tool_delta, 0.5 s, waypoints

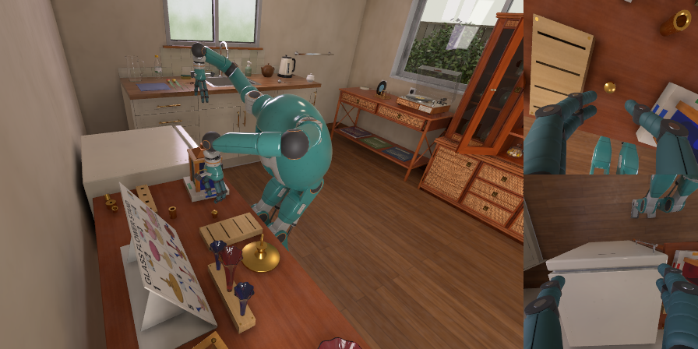R -310 407 1495, 0 100 0, 51 0 -86, 126, tips 0 -75 146, 12 74 147, -12 74 147. L -143 628 874, 1 100 0, -72 1 70, 39, tips 0 29 145, 12 -27 146, -12 -28 147. Base. Camera 737, 4 51 86, 100 -8 0

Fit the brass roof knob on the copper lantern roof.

R500500500500500500500i500500500m500500500 L501501580499501495501t500499500i500500500m500500500 B500500500
